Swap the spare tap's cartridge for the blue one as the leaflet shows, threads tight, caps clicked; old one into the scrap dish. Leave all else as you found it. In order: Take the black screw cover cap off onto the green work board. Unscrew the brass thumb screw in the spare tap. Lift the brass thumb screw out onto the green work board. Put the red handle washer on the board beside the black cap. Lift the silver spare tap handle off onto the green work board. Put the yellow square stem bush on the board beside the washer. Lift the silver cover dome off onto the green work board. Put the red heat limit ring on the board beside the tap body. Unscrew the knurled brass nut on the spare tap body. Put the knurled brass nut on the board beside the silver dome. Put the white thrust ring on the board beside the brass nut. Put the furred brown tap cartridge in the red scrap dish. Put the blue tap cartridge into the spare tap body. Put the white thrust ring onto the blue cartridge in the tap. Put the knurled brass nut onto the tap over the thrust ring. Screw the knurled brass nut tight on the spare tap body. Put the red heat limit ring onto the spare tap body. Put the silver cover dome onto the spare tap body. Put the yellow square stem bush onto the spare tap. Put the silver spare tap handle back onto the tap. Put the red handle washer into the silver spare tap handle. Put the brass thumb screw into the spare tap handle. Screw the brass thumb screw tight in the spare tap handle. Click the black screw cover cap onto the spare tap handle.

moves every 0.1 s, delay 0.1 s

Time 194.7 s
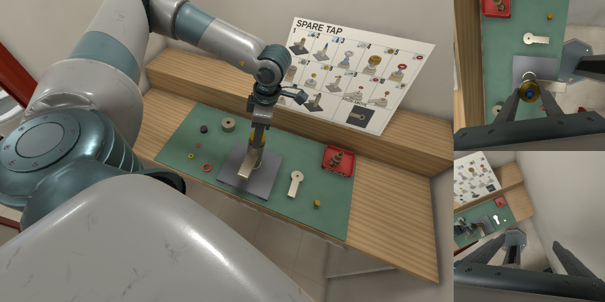C556 R606489273512599493554488417128e590452198 L526637354500600500479500402051e449550383 E544556

L500499498500500500513
hold
hold
hold
L500499499500487500500
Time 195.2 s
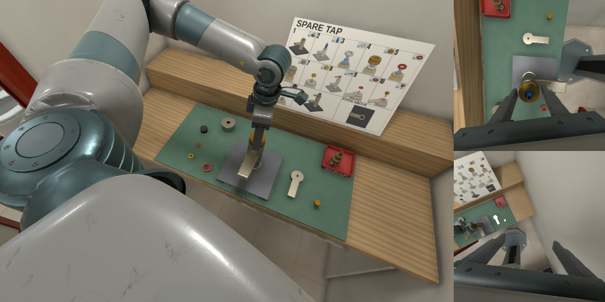C556 R606489273512599493554488417128e590452198 L526637354500600500479500402064e449550383 E544556

L500499499500465500500
L499499499500444500500e500502500
L499499499500432500500
L499499499500428500500
L500499499500427500500
